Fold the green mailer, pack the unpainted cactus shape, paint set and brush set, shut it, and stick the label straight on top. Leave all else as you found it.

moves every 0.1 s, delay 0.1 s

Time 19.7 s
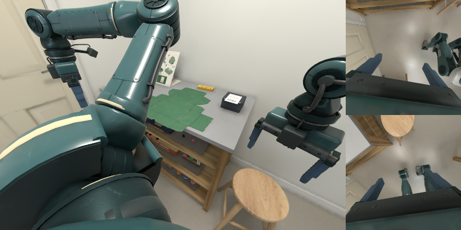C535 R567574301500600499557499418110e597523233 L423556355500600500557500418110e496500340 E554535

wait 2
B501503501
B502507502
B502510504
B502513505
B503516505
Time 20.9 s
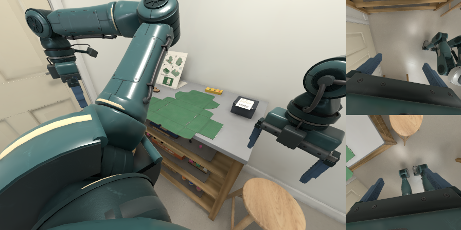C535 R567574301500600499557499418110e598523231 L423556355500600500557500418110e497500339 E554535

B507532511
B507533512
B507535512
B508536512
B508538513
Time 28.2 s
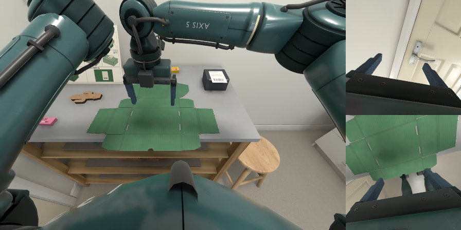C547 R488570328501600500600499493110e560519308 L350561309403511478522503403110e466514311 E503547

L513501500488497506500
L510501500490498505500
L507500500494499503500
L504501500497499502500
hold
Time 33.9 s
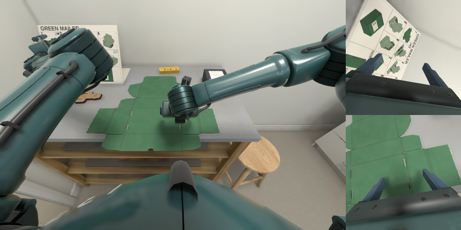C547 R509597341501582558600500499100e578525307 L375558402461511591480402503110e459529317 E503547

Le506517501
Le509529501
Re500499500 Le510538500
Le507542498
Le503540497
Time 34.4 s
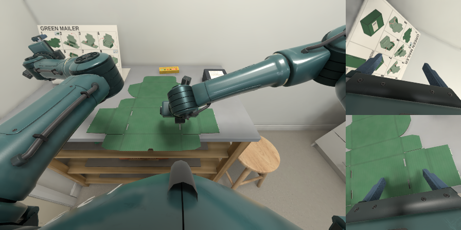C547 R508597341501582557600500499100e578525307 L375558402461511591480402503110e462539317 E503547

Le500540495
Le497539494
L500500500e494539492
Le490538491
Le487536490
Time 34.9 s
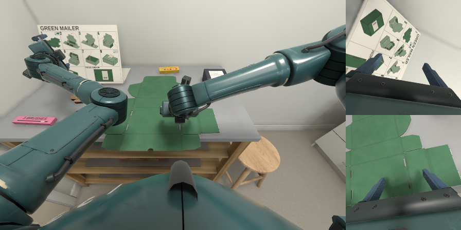C547 R508597341501582557600500499100e578525307 L375558402461511591480402503110e461560314 E503547

L500500500e484536488
Le480535487
Le477532486
L500500500500500500500e474529485
Le472526484
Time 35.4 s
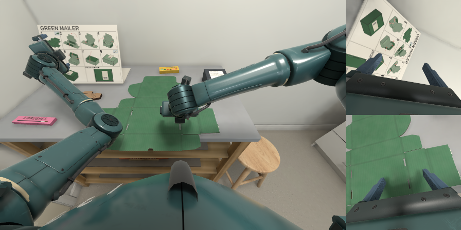C547 R508597341501582557600500499100e578525307 L375558402461511591480402503110e452578308 E503547

Le469524483
L500500500e466521482
Le464517482
L500501500e463513481
Le466508483
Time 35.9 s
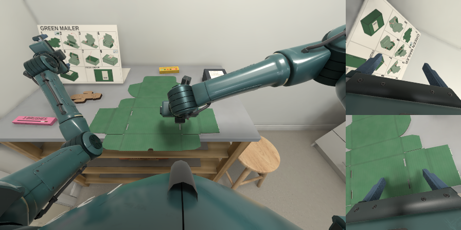C547 R508597341501582557600500499100e578525307 L375558402460511591480402503110e435590300 E503547

hold
hold
hold
L518509503493509510460
L535518505487519519460e471507480
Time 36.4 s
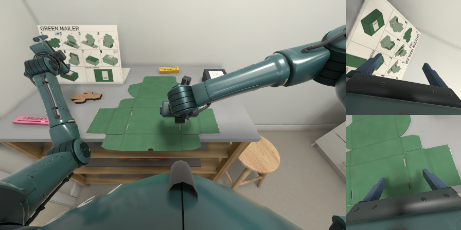C547 R508597341501582557600500499100e578525307 L376558402462511592481402504110e426592295 E503547

L543524505484523523460e465504479
L543524505484523523460
L544525505483523523468
L543525504483524523500
L542524503484524523500
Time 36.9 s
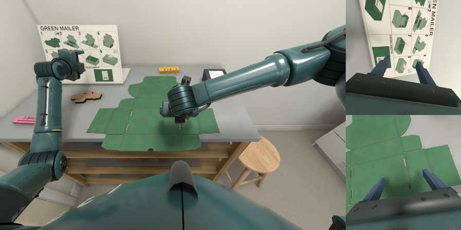C547 R508597341501582557600500499100e578525307 L399571405492529595530409530065e412593288 E503547

L541525503484523523500
L541525503484523523500
L540524502483523523500
L540524501483523523500
R498500500 L539524501484523523500
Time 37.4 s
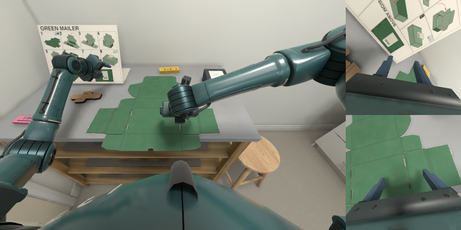C547 R508597341501582557600500499100e578525307 L418583406511554584572438530056e407584292 E503547

R486502500 L539525501484523522500
R472505501 L538524501483523522500
R465506501 L537524501483523523500
R467505500 L534521501485521521500
R480503499 L521512500491513513500
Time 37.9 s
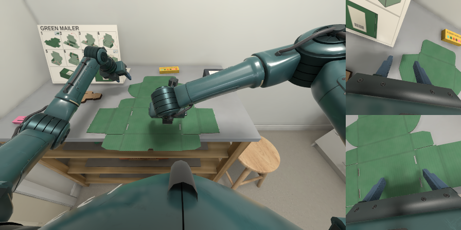C547 R497599341501582557600500499100e569527309 L441597406511583555599485502056e416574305 E503547

R493501500500500501500 L507504500497505505500
R499500500
hold
hold
hold
Le496496500
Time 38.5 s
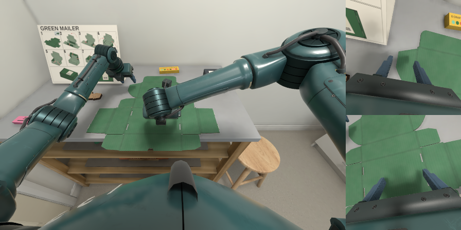C547 R493599341500582557600500499100e564528310 L444599406509586550600493494056e421570308 E503547

Le490490501
Le486485501
Le485483501
Le487483501
Le489483501
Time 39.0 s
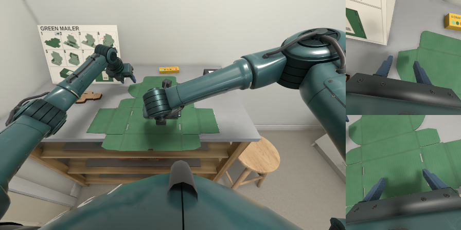C547 R493599341500582557600500499100e564528310 L444599406508586550600493494056e416565309 E503547

Le490482501
Le491481501
Le492481500
Le494481501
Le496481502
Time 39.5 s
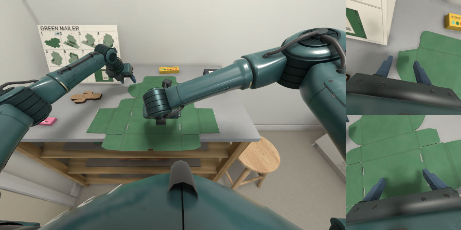C547 R493599341500582557600500499100e564528310 L444599406509586550600493494056e411555309 E503547

Le497481502
Le498480502
Le499482501
Le500486501
hold
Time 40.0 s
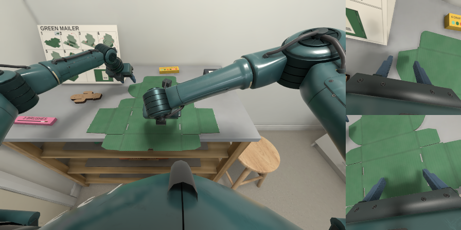C547 R493599341500582557600500499100e564528310 L444599406509586550600493494056e410546310 E503547

L500500500
hold
hold
R502515498 L503512499500499500500
R503530496 L506524499
R502535497500500499500 L507527499
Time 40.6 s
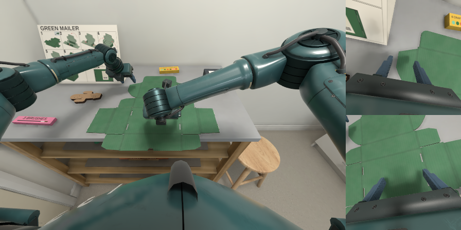C547 R493599341500582558600500499100e564529310 L444599406509586550600493494056e410544310 E503547

R500528499 L505520500
R500516500 L507511500
R500517499 L510506501
L508502502499500500500
L506500501
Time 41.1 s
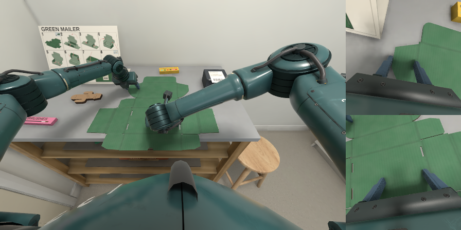C546 R494609341501580560600500499100e562534312 L448609406508586550600494496057e412549312 E503547

L506498501
L505495501
L506493501
L506492501
L507491501
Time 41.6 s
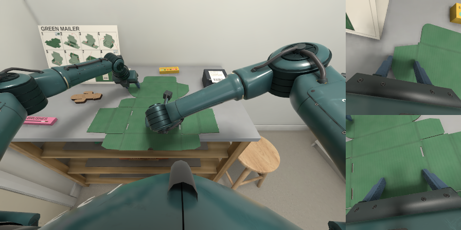C546 R494609341501580560600500499100e562534311 L448607406507586550600495496057e413548312 E503547

L508489501
L509487501
L511487500
L513488500e503490502
L512489501
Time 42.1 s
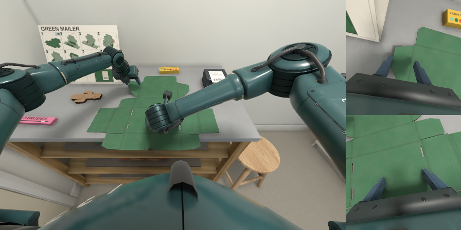C546 R494609341501580560600500498100e562534311 L450601406507586550600494496057e413545312 E503547

L502494501
L489501500499501498500
R500517499496500500500 L482512500499502496500
L482523501500503494500
L490527501500504492500
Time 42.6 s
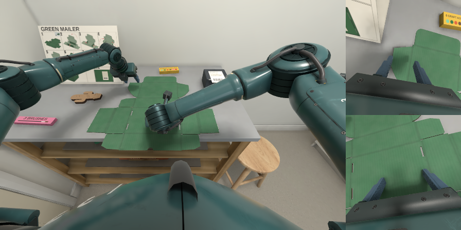C546 R494609341501580560600500498100e562534311 L448599406510586549600492494056e411544311 E503547

L497522501500504492500
L506513501500503495500
L510504501
L512495501
L509490501
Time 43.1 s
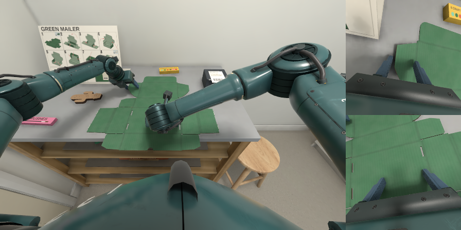C546 R494609341501580560600500498100e562534311 L448607406521585549598482489056e409550310 E503547

L510489502500499502500
L511489502499499503500
L513489502499499503500
L512491502499498504500e510488506
L512492502500497506500
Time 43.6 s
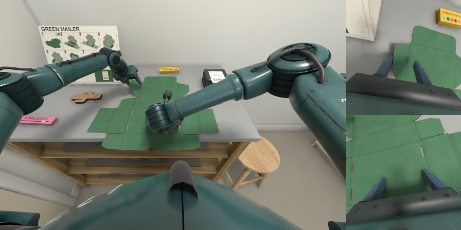C546 R494609341501580560600500498100e562534311 L452601406516586549599486491056e411547312 E503547

L511493502500497507488
L509497503500497505500
L507500502500498503479
L505504502500498503500
L504506502499498503480
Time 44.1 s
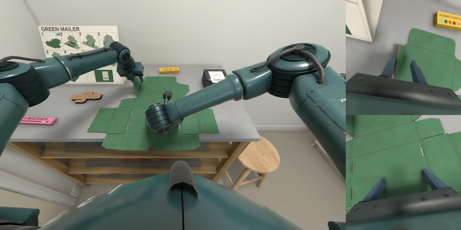C546 R494609341501580560600500498100e562534311 L457597406505586550600496497036e417542314 E503547

L501506502499499503500
L498505502500499502478
L497504502500499501500
hold
hold
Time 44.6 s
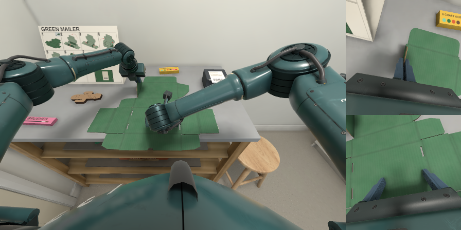C546 R494609341501580560600500498100e562534312 L458598406501586550600500499003e419542315 E503547

hold
hold
L499484493497499501500
L500464484496500501500
L502454473494500500500e483473492
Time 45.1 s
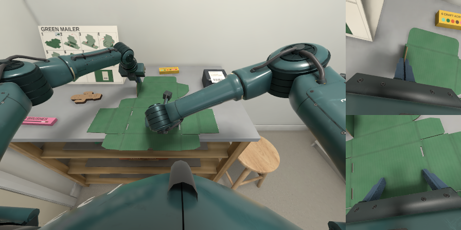C546 R494609340501580560600500499100e562534311 L457596405501587550600500498002e418541314 E503547

L502457467494500500500e481472489
L502463461495500500500
L502466456
L501472452498500499500
L501480450499500499500
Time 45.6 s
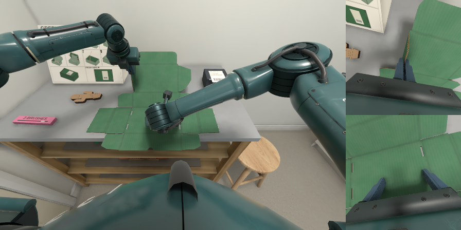C546 R494609340501580559600500499100e562533311 L457576389500589546600501499003e405529307 E503547

L501489449500500499500e474493479
L501495448500501499500e475495478
L501504447500501500500e477500479
L501511448500501500500e481504481
L501519451500501500500e483508483
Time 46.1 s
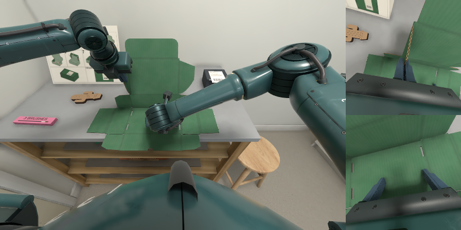C546 R494609341501580560600500499100e562534311 L457570360500586551600500499003e391527296 E503547

L501527453499501500500e487510486
L501533455499501500500e489512488
L501532462499501500500e494512492
L501510496496501501500e502500502
L501485531492501501500e511489512
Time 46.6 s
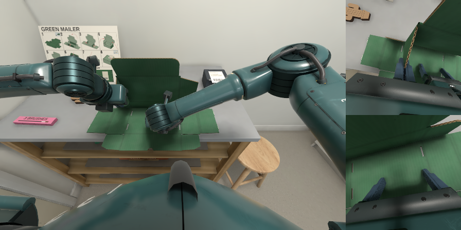C546 R494609341501580560600500499100e562534311 L456581337501582557600500499003e383532288 E503547

L501472554491500500500e518484519
L501471560495500500500e523487523
L501476566498500500500e526490525
L501488564499500501527e528494525
L501495546501500500500
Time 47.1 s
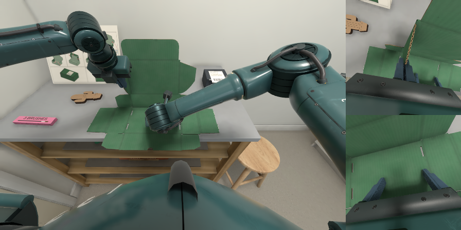C546 R494609341501580560600500498100e562534311 L457571360501590543600500498003e392527297 E503547

L498502520
L484501499501503499500
L471497493500507498500
L467499512497516495500
L470507535495524493500
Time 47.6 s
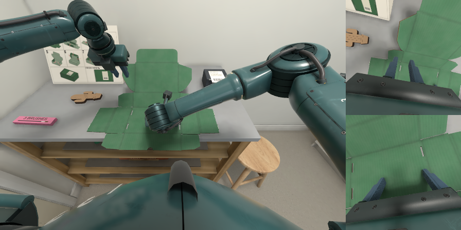C546 R494609341502580560600500498100e562534311 L451568370504590543600499493030e392527298 E503547

L476526540494529491500
L483543530494532490470
L491556516494531491500
L497558506495527492500e515527513
L500539502498516495500
